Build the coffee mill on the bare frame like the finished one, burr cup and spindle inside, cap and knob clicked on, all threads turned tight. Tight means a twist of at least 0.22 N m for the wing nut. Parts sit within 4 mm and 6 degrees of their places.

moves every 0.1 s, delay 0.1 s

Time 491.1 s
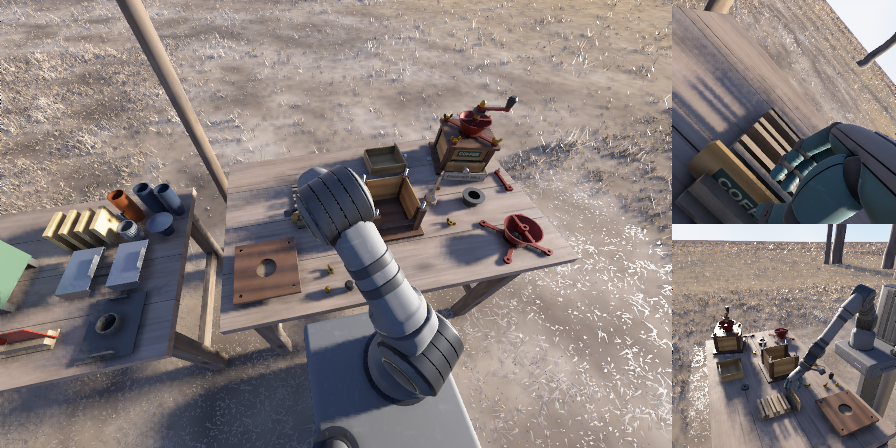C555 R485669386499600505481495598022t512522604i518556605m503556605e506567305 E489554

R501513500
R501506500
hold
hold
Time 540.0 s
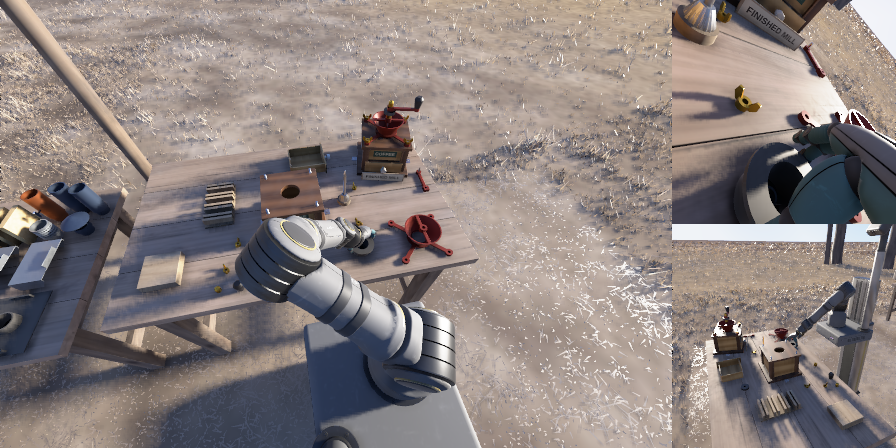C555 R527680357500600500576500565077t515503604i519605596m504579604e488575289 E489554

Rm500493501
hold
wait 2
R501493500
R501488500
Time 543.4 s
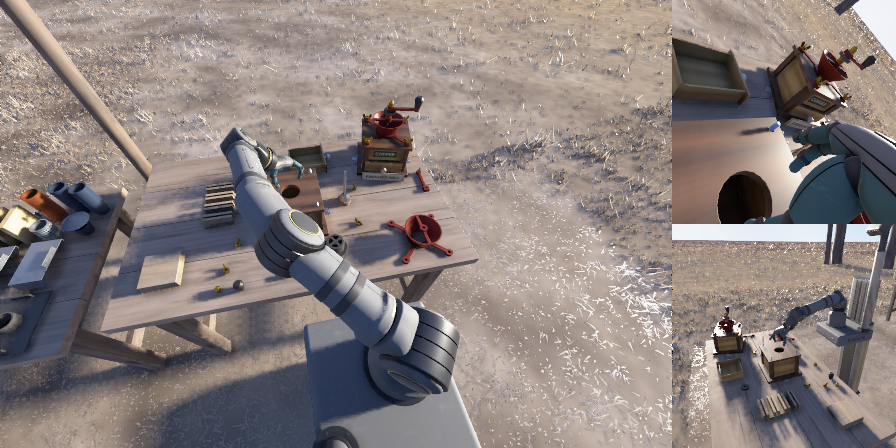C555 R469642391500600500575500566073t515507604i519605596m503580605e488588303 E489554

hold
hold
hold
R507494496503497502500t497490500i498476509m500502500
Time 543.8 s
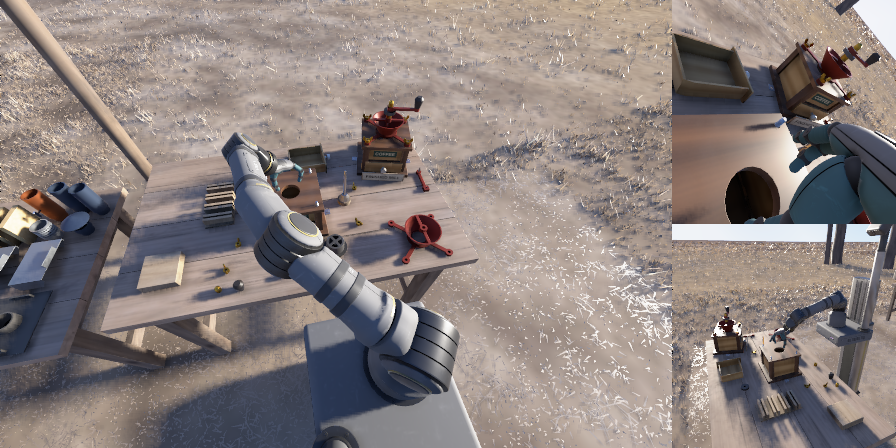C555 R469643391500600500575500566073t515507604i519605596m503580605e488588303 E489554

R515491491506493505500t497488500i498478509m500504500
R527491483509488508500t498490500
R536496478510486511500i500495502
R541501474510484512500
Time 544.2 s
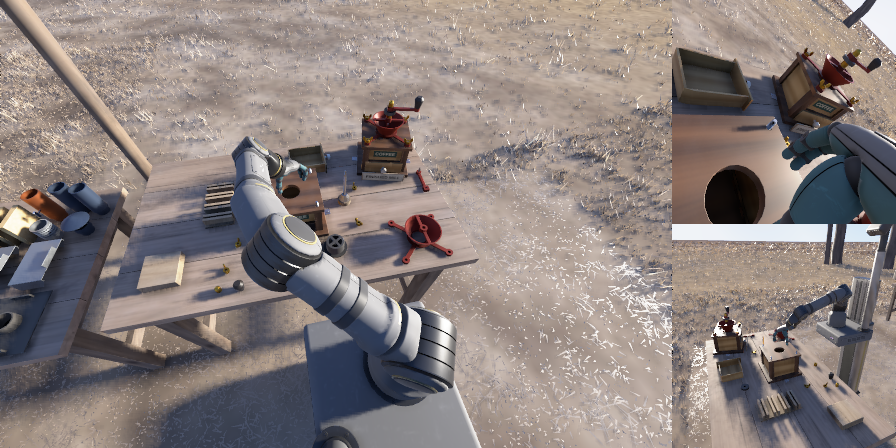C555 R475640388493600507568500573075t513496604i518584605m503583605e488578294 E489554

R543506473509484513500
R543509473509483513500
R544511474508484514500
R543513474507484515500
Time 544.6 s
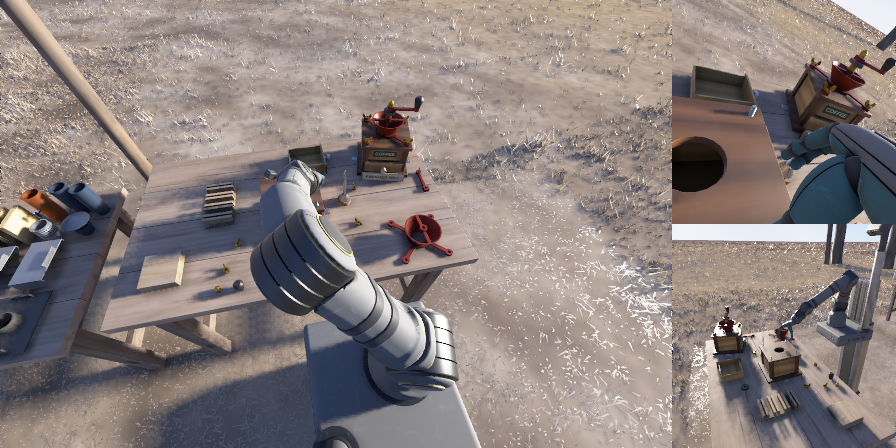C555 R488642379475596516552500585076t513495604i518584605m503584605e498561281 E489554

R543514475507484515500
R539513477507485514500
R535510480506486513500
R532511481505485514500
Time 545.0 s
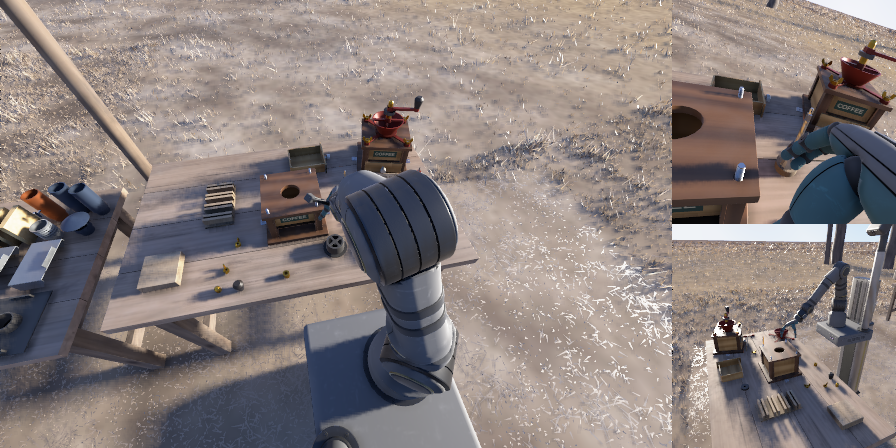C555 R503647369454587517533499594076t513495604i518584605m503584605e525549285 E489554

R534515480504484515500
R535521478502483516500e507511534
R534526478501483517500e501520548
R529532482500483517500e499533561
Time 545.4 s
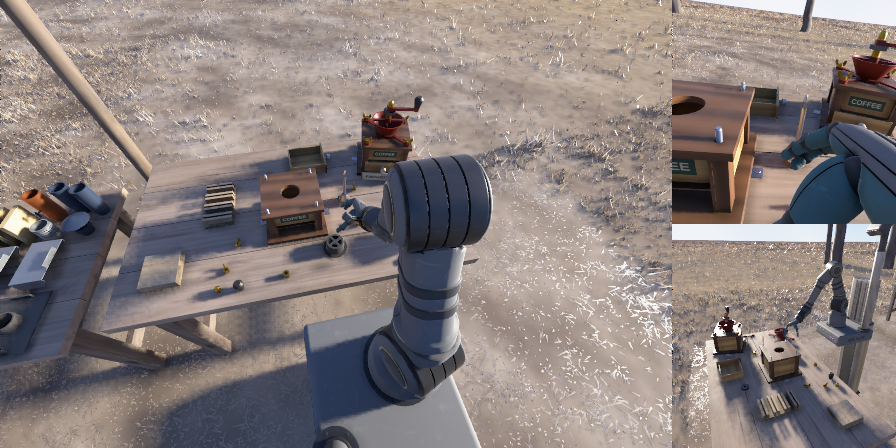C555 R514654362436576510514499599076t513495604i518584606m503584605e530551296 E489554

R522537488500483517500
R511540496500483517500
R498541505500484517500
R490537509499486515500
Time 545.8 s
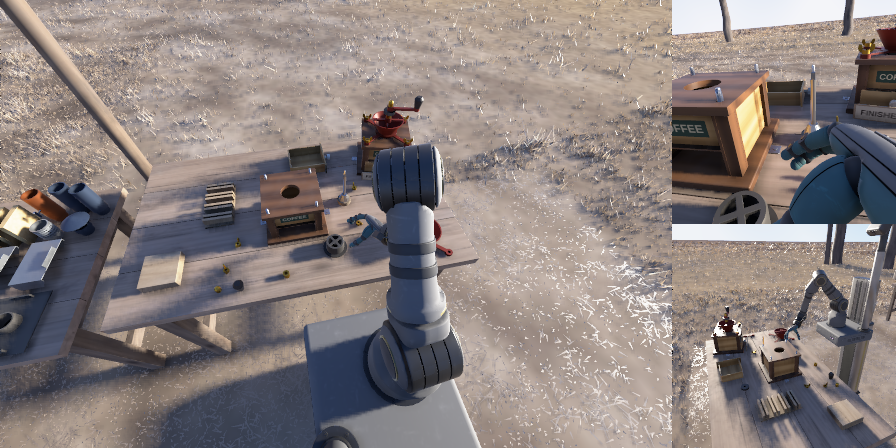C555 R519666359421562495494500600076t513495604i518584606m503584605e532569318 E489554

R489531509499490511500
R492521505499494506500
hold
R499503501
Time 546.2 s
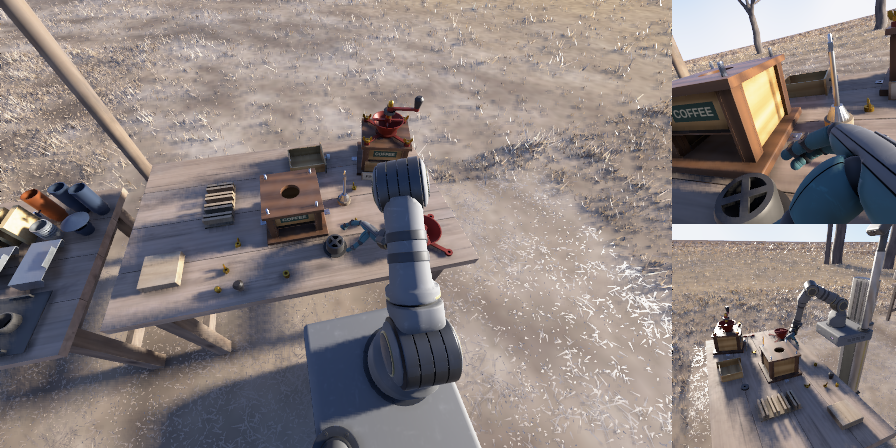C555 R516675361416553487484500599076t513495604i518584606m503584605e534580326 E489554

hold
hold
R497502500
R493504499501501501500
R487507498
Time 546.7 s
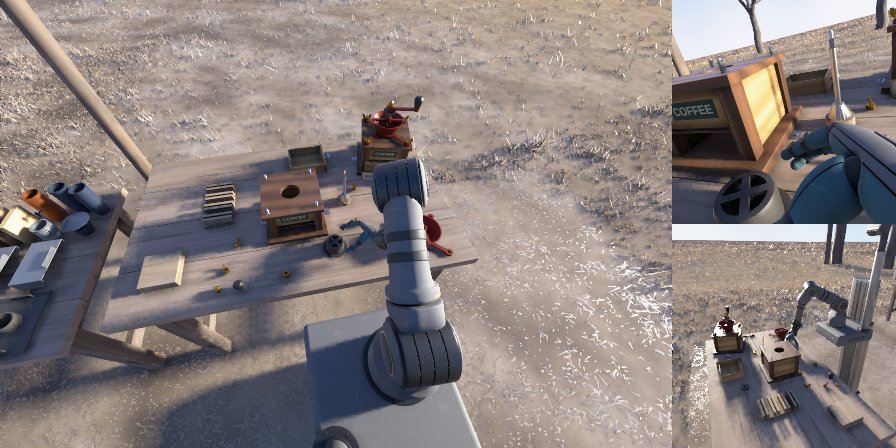C555 R515675361416553487484500599076t513495604i518584606m503584605e534581327 E489554

R484509498
R482511497
R483511497
R488507498
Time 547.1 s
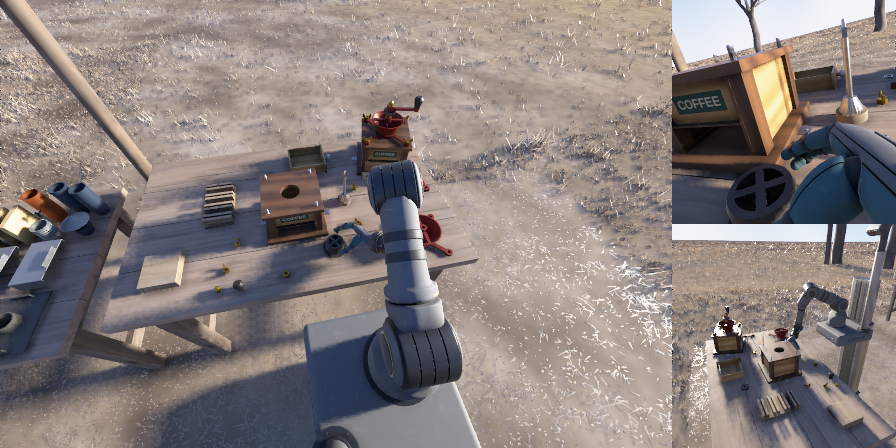C555 R509679360416553488485499599076t513495604i518584606m503584605e533583328 E489554

R494504499
hold
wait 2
Rt500505501i500498500m500497500
Rt500507501i500495500m500495500
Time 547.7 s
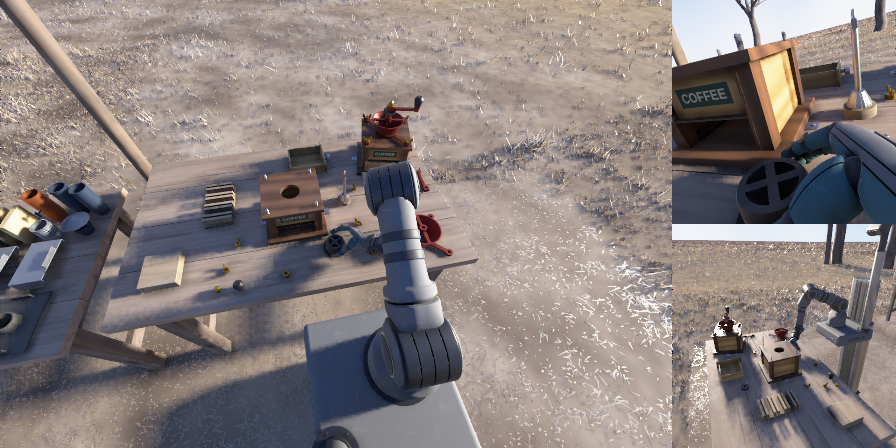C555 R507680359416553488485499599076t513495604i518584606m503584605e532584328 E489554

Rm500495500
Rt500505500i500496500m500495500
Ri500496500m500495500
Rt500503500i500496500m500495500
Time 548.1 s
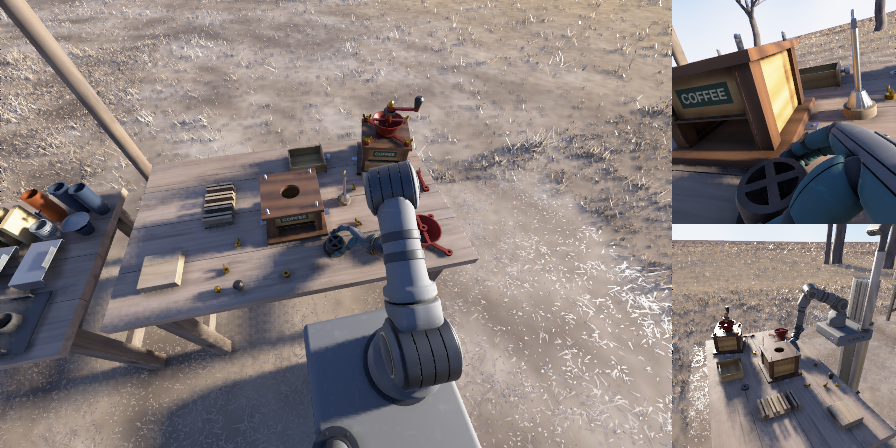C555 R507680360416553488485499599064t513502605i518578606m503578605e532584328 E489554

Rt500504500i500496500m500495500
Ri500496500m500495500
Rt500499500i500496500m500499500
Ri500496500
Rt500507500m500498500
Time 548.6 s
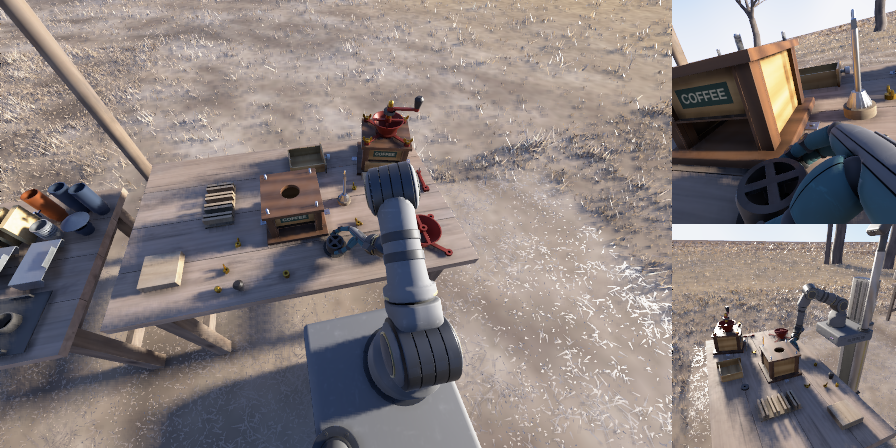C555 R507680360416553488485499599057t513503605i518572606m503574605e532584328 E489554

Rt501522498i500488499m500492499
Rt502536493i499479497m500487498
Rt502538491i499475496m500486498
Rt503538490i499474495m501484497
Rt503538490m501483497
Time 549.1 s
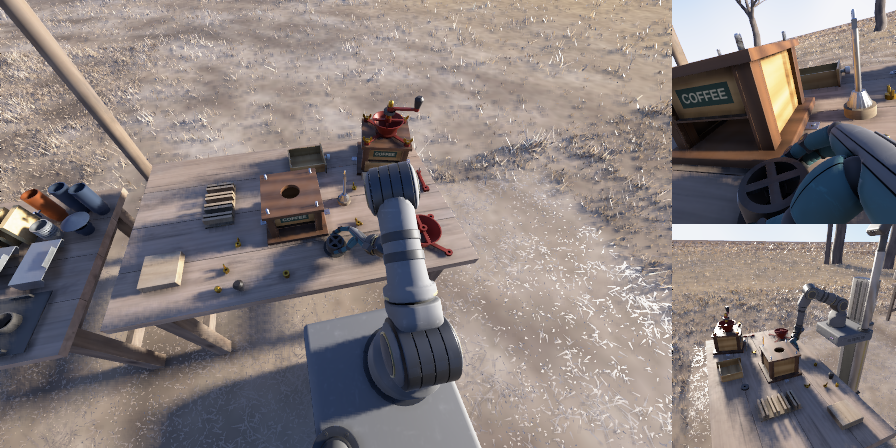C555 R507680359416553488485499599052t513508605i518571605m503572605e532584328 E489554

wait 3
R500494501
R500489501e496491495
R500485500
R501485499
